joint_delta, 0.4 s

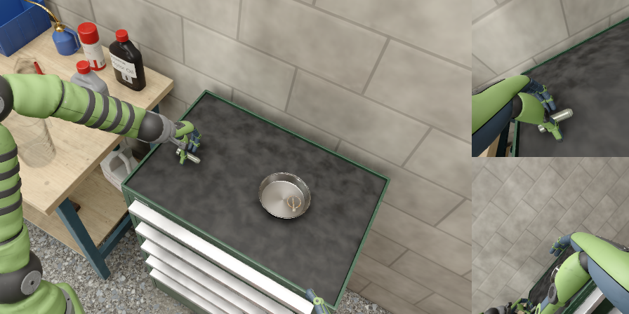R joints -17 20 -15 118 -76 -56 120, 579 0 256, -15 98 -11, 99 16 6, 118, tips 15 -28 141, 23 110 144, 6 110 144. L joints 53 8 22 122 93 -19 -91, 504 553 19, 7 -7 -99, -69 -73 0, 43, tips 15 -10 147, 23 -68 144, 6 -70 144. Torso joints 467. Camera 400 -144 1031, 20 53 -82, 96 -26 7

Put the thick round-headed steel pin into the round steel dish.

L499504498501483501516487t499495500i500510500m500508500
